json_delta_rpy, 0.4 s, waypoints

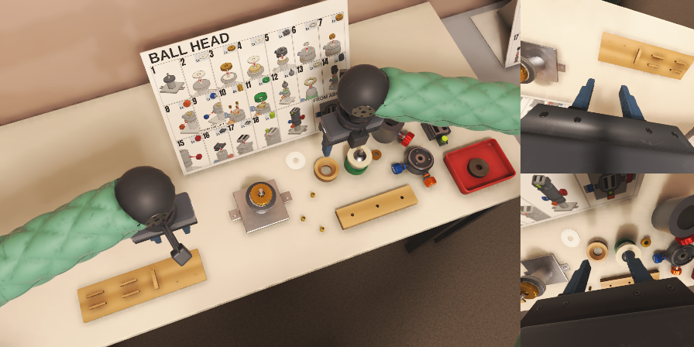R 646 -176 96, -1 0 -100, 9 -100 0, 63. L 543 205 129, 0 0 -100, -8 100 0, 45. Camera 295 99 950, 36 -10 -93, -26 -97 0

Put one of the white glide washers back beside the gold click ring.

{"right": {"position": {"x": 27.9, "y": 86.0, "z": -41.9}, "rotation": {"roll": 0.5, "pitch": -0.6, "yaw": 0.7}}, "left": {"position": {"x": 0.0, "y": 0.8, "z": -0.3}, "rotation": {"roll": 0.0, "pitch": -0.2, "yaw": 0.1}}}
